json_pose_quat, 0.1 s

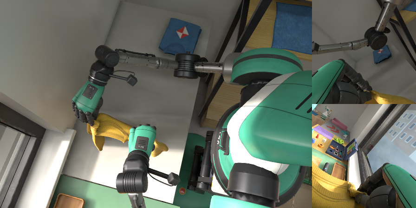R 508 22 387, 8 36 -93, 24 90 37, 0, tips 19 42 125, 22 56 127, 4 46 125, -13 47 122, -28 49 109. L 307 30 385, 2 -27 -96, -8 96 -27, 0, tips 16 -41 124, 22 -51 126, 4 -48 125, -12 -47 122, -28 -49 109. Base. Camera 247 195 1199, 8 -32 -94, -97 -24 0
{"right": {"position": [0.508, 0.022, 0.387], "rotation": [0.017, 0.128, 0.973, 0.189], "gripper": 0.000, "thumb": [0.019, 0.042, 0.125], "index": [0.022, 0.056, 0.127], "middle": [0.004, 0.046, 0.125], "ring": [-0.013, 0.047, 0.122], "little": [-0.028, 0.049, 0.109]}, "left": {"position": [0.307, 0.030, 0.385], "rotation": [0.004, -0.040, 0.990, -0.135], "gripper": 0.000, "thumb": [0.016, -0.041, 0.124], "index": [0.022, -0.051, 0.126], "middle": [0.004, -0.048, 0.125], "ring": [-0.012, -0.047, 0.122], "little": [-0.028, -0.049, 0.109]}, "base": [0.000, 0.000, 0.000]}

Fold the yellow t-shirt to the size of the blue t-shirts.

{"right": {"position": [0.511, 0.044, 0.410], "rotation": [0.025, 0.131, 0.967, 0.219], "thumb": [0.022, 0.087, 0.095], "index": [0.018, 0.024, 0.111], "middle": [0.005, 0.035, 0.117], "ring": [-0.013, 0.047, 0.121], "little": [-0.028, 0.050, 0.109]}, "left": {"position": [0.310, 0.053, 0.408], "rotation": [0.006, -0.040, 0.989, -0.144], "thumb": [0.022, -0.085, 0.095], "index": [0.017, -0.022, 0.110], "middle": [0.005, -0.037, 0.118]}}
